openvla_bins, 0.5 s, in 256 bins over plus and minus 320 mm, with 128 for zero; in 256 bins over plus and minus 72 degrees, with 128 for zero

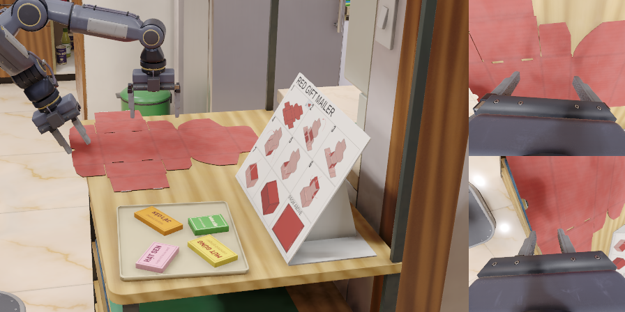R -398 -31 1978, 44 78 45, 89 -45 -11, 44. L -218 -119 2143, -1 91 41, 100 -2 8, 110. Base. Camera 816, 3 -92 -40

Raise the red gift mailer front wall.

125 139 137 125 121 122 101 129 142 128 127 116 124 255 128 128 128
